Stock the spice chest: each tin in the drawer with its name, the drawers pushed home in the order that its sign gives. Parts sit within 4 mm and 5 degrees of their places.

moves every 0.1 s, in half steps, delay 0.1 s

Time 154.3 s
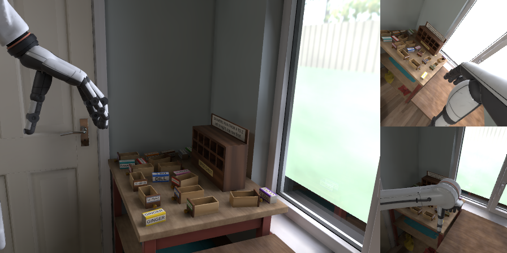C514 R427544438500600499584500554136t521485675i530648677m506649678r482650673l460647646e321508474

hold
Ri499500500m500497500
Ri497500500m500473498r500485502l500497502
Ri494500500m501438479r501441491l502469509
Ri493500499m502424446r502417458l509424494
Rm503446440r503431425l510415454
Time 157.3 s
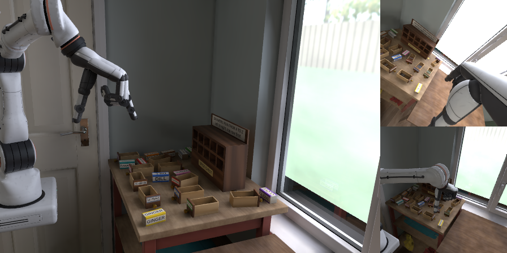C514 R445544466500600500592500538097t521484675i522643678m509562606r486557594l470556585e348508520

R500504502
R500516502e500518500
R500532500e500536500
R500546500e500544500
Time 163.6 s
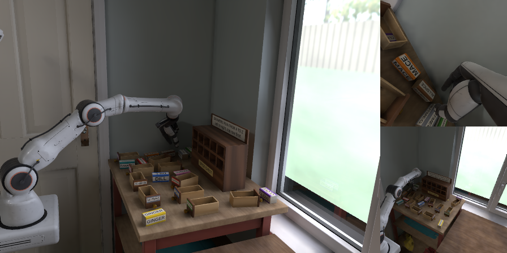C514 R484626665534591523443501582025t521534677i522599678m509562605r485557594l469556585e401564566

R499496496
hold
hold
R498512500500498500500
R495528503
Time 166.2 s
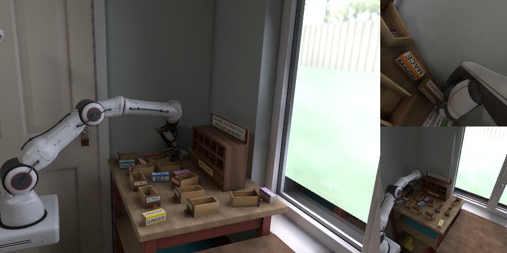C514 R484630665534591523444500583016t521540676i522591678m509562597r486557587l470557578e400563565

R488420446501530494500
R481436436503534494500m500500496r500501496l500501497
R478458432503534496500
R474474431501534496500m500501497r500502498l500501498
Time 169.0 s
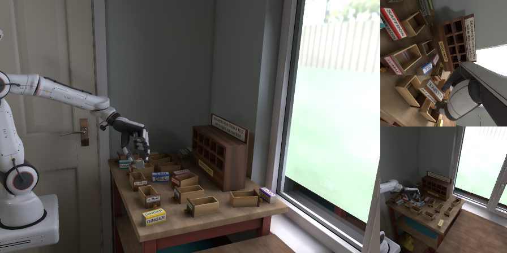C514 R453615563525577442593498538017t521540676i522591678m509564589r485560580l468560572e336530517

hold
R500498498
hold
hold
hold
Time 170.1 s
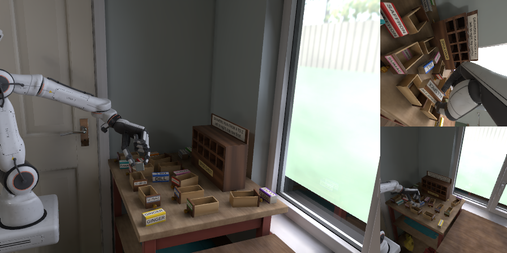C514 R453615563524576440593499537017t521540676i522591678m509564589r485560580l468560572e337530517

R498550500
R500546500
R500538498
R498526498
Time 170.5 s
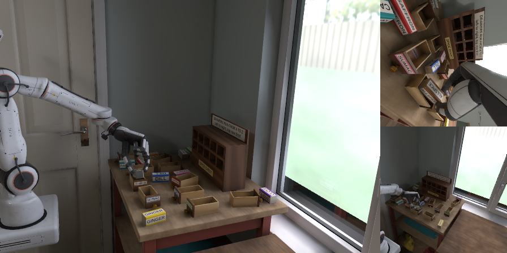C514 R452625563524576439593499536017t521540676i522591678m509564589r485560580l468560572e340530521

R498518502
R499512504
R500508502
hold
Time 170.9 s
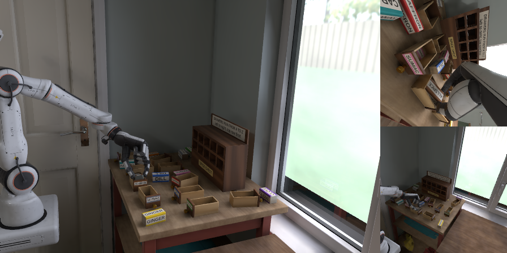C514 R452630564524576439593499536017t521540676i522591678m509564589r485560580l468560572e342530522

hold
hold
R498498498t500508498i501493498
Rt499500500i500499500
Rt500499500i500501500
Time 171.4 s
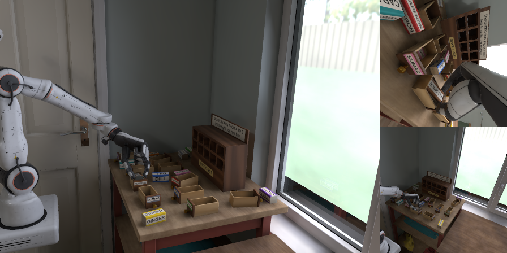C514 R452630564524576439593499536017t521539676i521592678m509564589r485560580l468560572e342530522

R500498498502500500500t500498500i500501500
R501498496511500506500t500498500i500502500
R501496492523500510500t500497500i500502500
R502494488531500511500t500493500i500508500m500498506r500499502l501497503
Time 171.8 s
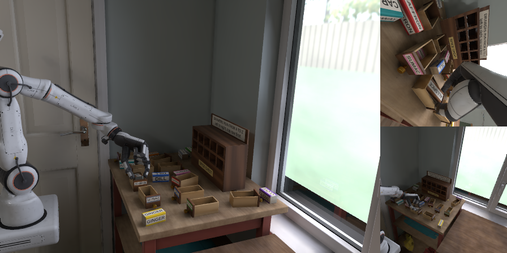C514 R452630564521580444593500536021t521537677i521594678m509564589r485560580l468560572e339530520

R502494486535500511500t501489500i500512500m500497510r500497509l500498504
R504494486534500513500i500511500m499499512l501497508
R504494488534500513500i500506500m499500509r500499505l501499504
R504496488535500511500m500501506r500500503l501500502
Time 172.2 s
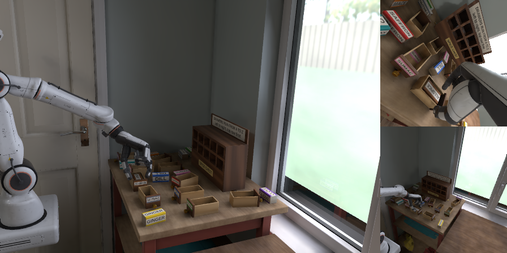C514 R452630562514592462593500536035t521527677i521605678m509561599r486557587l469557577e334531517

R502496488533502511500r500500503l501500502
R502496488533502511500m500500502
R503496490531500511500r500500503l500500502
R504498488530500513500r500500503l500500503
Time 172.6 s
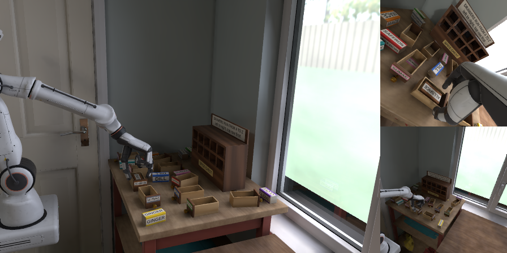C514 R453630561505599489594500535038t522525677i521607678m509562605r486557591l469556581e329531519

R503500490530500513500
R501500490533500511500
R501500490535502511500l501499501
R504502488534502513500
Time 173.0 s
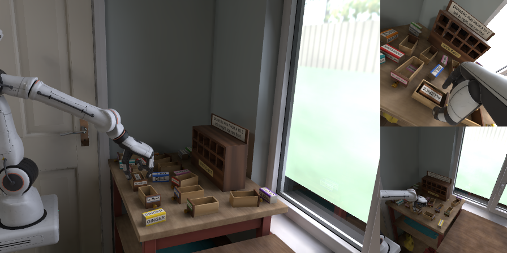C514 R453630560496600508593500536038t522525677i521607678m509562605r486557594l469556584e330531522

R504502488534500513500
R503504490531500511500
R503508492525500508500
R503516494517500507500
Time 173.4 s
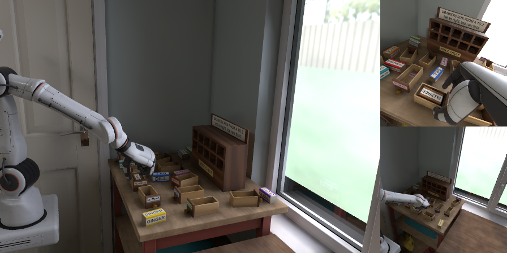C514 R454630559487593535594500535038t522525677i521607678m509562605r486557594l470555585e339530524

R500526498
R498524500
R498512500
hold
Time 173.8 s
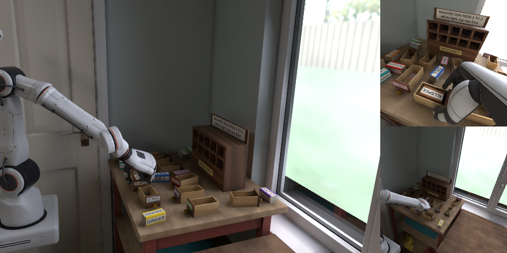C514 R454634558484590540594501535038t522525677i521607678m509562605r486557594l470555585e343530524

hold
hold
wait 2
R498498502
hold
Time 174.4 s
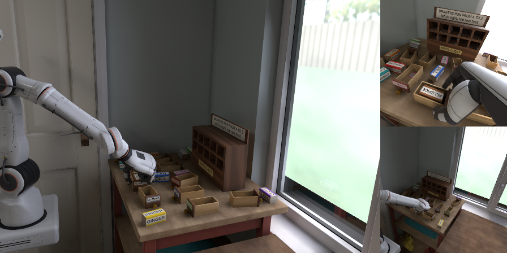C514 R454635558485591540594500535038t522525677i521607678m509562605r486557594l470555585e343530524

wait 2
Rt500506500i500495500
hold
Ri500495500
Rt500504500i500495500
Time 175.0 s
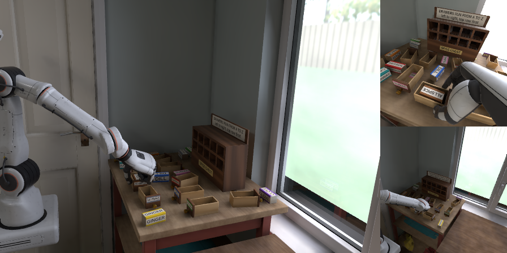C514 R453635559485591540594500535032t522529677i522604678m509562605r486557594l470555585e343530524

Ri500495499r500500499
Rt501514497i502486497m500500497r500500496l500501497
Rt502524494i503476494m500500495l501501496
Rt502527493i503474493r500500496
R500488500502500500500t502527493i503473493m500500495r500500496l501501496
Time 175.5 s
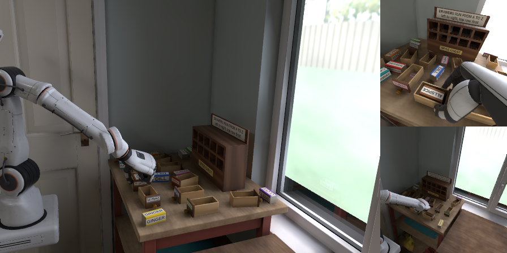C514 R453635559485591540594501535028t522532676i522602678m509562601r486557591l470556581e343530524

R500466498506500501500m500500496r500500496
R502448500506504503500m500500496r500501496l501501497
R505442509504510503500m500500496r500501496l500501497
R511446522500516500500m500500496r500501496l500501497
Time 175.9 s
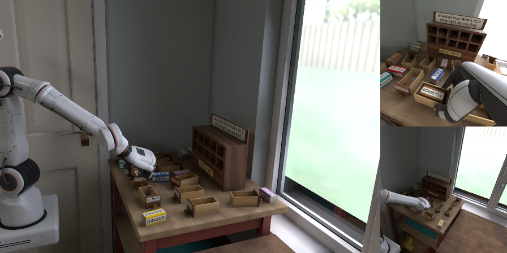C514 R454629559484589542594500534028t522533676i522602678m509562597r486557586l470557578e341530524

R517454535500526500500m500500496r500501496l500501497
R522464544500534500500m500501496r500501496l500501497
R522472544500536500500
R520478543500534498500m500502498r499502498
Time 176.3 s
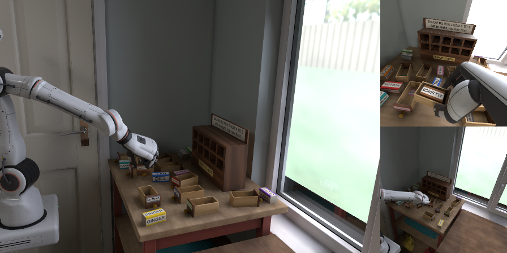C514 R458618567494589545599501512028t522533676i522602678m509563591r486559581l469559573e332531523

R518482539500528498500
R517484535500524498500
R517484533500524498500
R515484533500524500500
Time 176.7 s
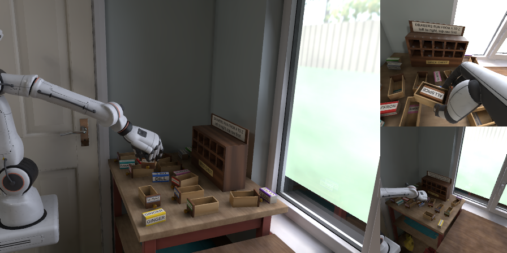C514 R463615575503589545600500494029t522533676i522602678m509564589r485560580l469559573e331531521

R514486530502524500500
R516486531502524498500
R517484533500526498500
R519484537500528500500
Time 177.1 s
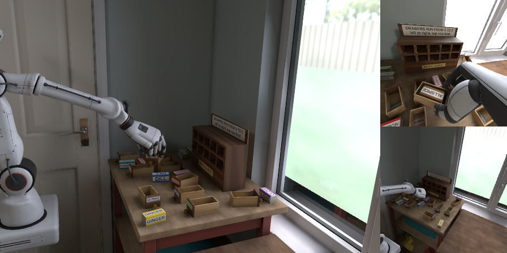C514 R466611582511589545597500476029t522533676i522602678m509564589r485560580l469559573e333531520

R520484539500530500500
R522482544500532500500
R525478550500536500500
R526476553500538498500
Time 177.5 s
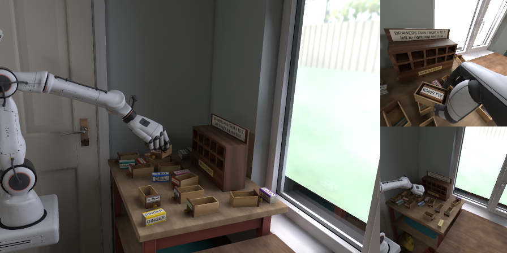C514 R471608591520589541589500455029t522533676i522602678m509564589r485560580l469559573e341530522

R526478555500538498500
R526478555502538500500
R528478553502538500500
R530478553500538500500
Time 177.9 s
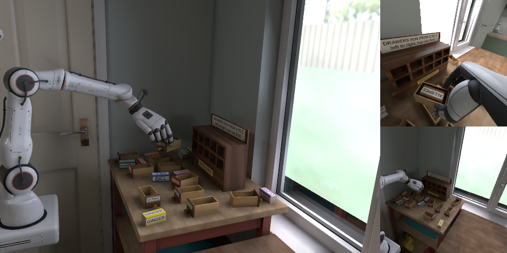C514 R477603603532589534572500431029t522533676i522602678m509564589r485560580l469559573e354531533

R530480555500536500500
R532480555500536500500
R536480554500534500500
R536488542502524500500
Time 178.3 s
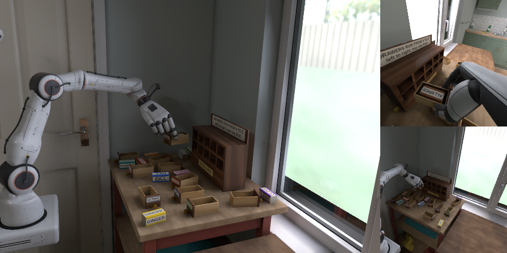C514 R485598615540589523549500413029t522533676i522602678m509564589r485560580l469559573e368537551

R534492527502514500500
R523494511500506498500
hold
hold
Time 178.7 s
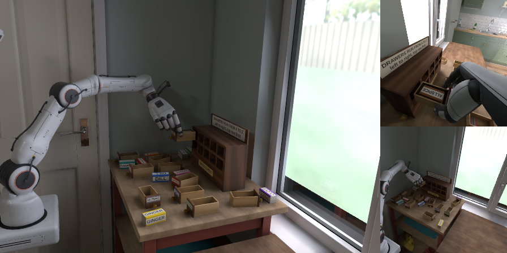C514 R492597622543589517537500407029t522533676i522602678m509564589r485560580l469559573e378546563

hold
hold
hold
R499496496
R499496494
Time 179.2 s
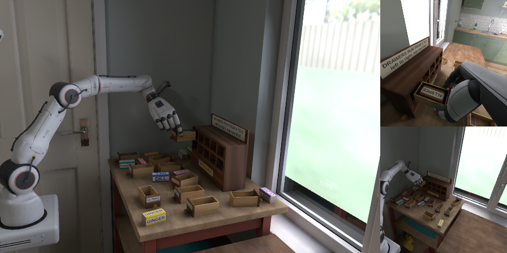C514 R492597622543589517537500407029t522533676i522602678m509564589r485560580l469559573e378546563

hold
hold
hold
R500498500
R502498502502502500500
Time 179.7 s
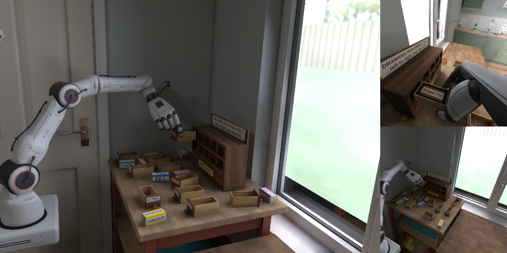C514 R492597622543588517537500407029t522533676i522602678m509564589r485560580l469559573e378546562

R505498505
R508498503
R508500501
R508498501
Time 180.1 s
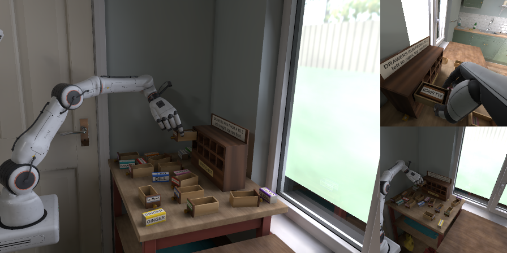C514 R494597623543589517537500407029t522533676i522602678m509564589r485560580l469559573e380548564

R508498501
R510496501
R510496501
R510498503
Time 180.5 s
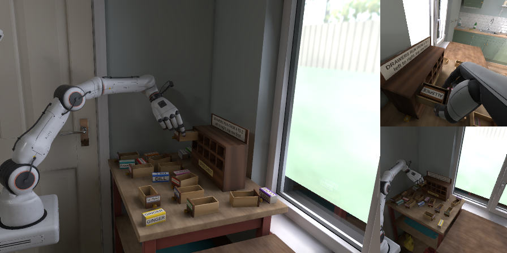C514 R495597624543589517536501407029t521533676i522602678m509564589r485560580l469559573e381549565

R512498504
R512498502
R510498501
R510498501
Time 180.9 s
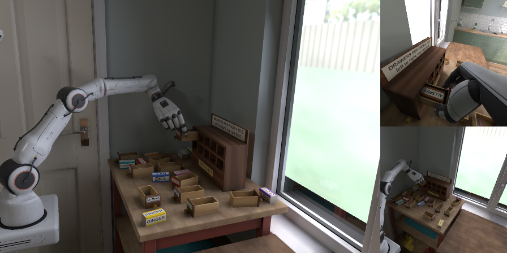C514 R498597625543589517536500407029t521533676i522602678m509564589r485560580l469559573e383551567

R510498503t504526493r500501499
R512498504
R510498501
R510498501
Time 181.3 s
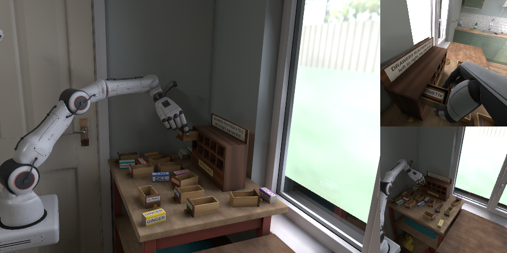C514 R500597626543589517536500407029t521533676i522602678m509564589r486561579l469559572e385554569

R512498502
R512498502
R510498501
R510498501
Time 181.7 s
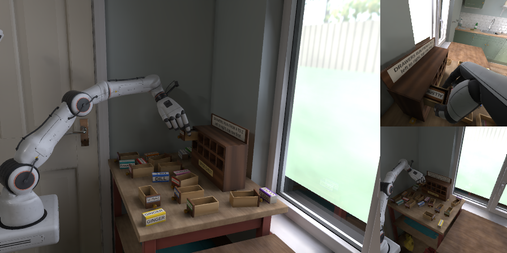C514 R502597626543589517537500407029t521533676i522602678m509564589r486561579l469559572e387556570

R510498501
hold
hold
hold
